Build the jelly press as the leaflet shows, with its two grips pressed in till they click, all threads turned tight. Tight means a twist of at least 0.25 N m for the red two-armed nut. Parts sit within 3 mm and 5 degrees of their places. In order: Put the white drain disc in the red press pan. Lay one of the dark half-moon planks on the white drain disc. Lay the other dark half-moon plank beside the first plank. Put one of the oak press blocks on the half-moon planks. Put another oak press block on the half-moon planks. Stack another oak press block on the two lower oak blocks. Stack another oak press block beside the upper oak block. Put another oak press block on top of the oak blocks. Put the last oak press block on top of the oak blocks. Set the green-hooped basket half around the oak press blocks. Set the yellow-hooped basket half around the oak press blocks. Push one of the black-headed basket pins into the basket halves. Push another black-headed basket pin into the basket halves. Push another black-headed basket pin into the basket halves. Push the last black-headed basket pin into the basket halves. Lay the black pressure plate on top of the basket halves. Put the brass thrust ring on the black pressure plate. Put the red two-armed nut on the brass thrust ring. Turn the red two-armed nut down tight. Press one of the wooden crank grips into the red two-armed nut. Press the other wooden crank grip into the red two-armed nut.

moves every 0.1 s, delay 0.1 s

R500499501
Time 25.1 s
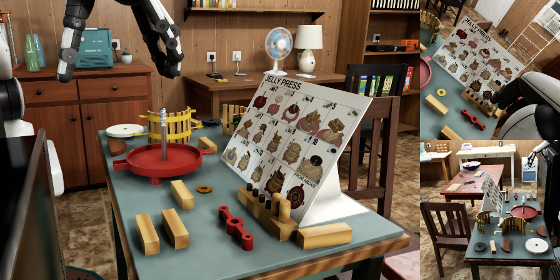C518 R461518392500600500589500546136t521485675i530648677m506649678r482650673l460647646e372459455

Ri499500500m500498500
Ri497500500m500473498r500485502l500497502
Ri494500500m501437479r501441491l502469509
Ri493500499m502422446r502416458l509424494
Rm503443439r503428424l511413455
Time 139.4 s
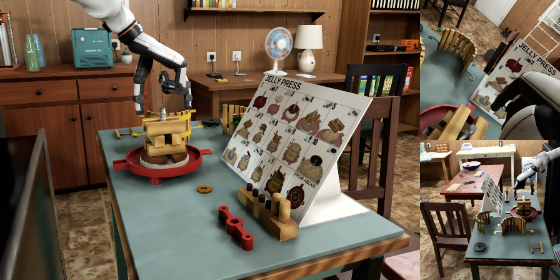C518 R468552480501600499592499540076t521500677i521633678m509562603r486558590l469557579e343457440

Rr500500503l500500502
Rm500500501r500500502l500500502
Rt500498500i502502500m499500506
Rt500493500i505508500m498502528
Rt500488500i509512500m498531559l501499501
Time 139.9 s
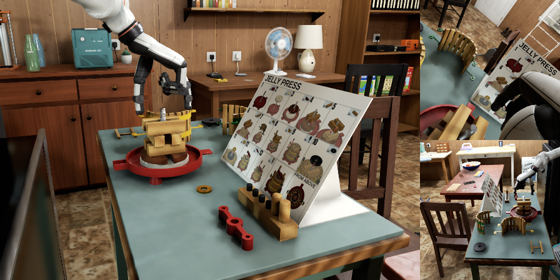C518 R468553480501600499592499540077t521500677i522634678m509561607r486558593l469556583e343457440

Rt500487498i509508500m500577563l501499501
Ri507507499m502575541r500499501l501499501
Rm502554513
Rt500499500m501524500
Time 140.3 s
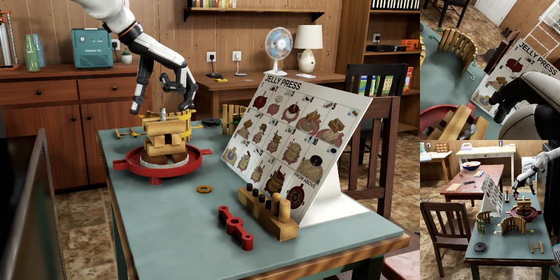C518 R468553480501600499592500540129t521485675i532645678m508626677r486557594l470555584e343457440

Rm500511500l500500501
hold
R500498500t500507502i500497501m500496500
R500495500t500511501i500492501m500490500
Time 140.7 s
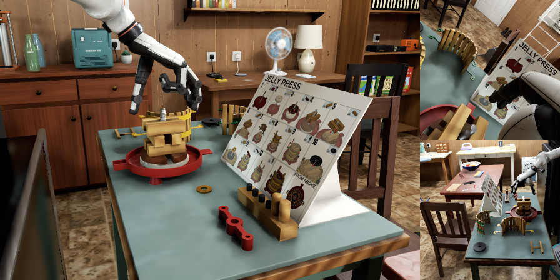C518 R468553480501600499592499540136t521484675i533649677m509649678r486557594l469555585e343457440

R501491501t500512501i500489501m500489500
R502490502t500511500i500489500m500488500
R503490503t500511500i501490500m500488500
R506492508t500512500i500489500m500488500
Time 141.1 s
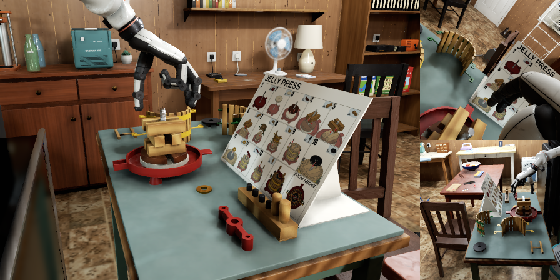C518 R469550480501600499592499540118t521498677i533637678m509637678r486557594l469555585e343457440

R511494513500501500500t500512500i500489500m500488500
R514496515t500511500i500490500m500488500
R514496516500501500500t500510500i500489500m500488500
R515497518500502500500t500509500i500489500m500488500
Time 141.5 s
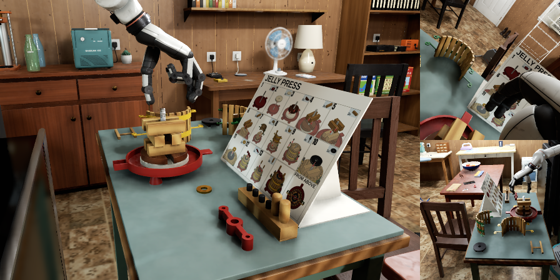C518 R473547485501600499592500539089t521512677i533623678m509621678r486557594l469555585e348457441

R517499521t500509500i500489500m500488500
R518500521501502499500t500509500i500488500m500488500
R518500521501502499500t500509500i500488500m500488500
R517499521t500509500i500487500m500488500
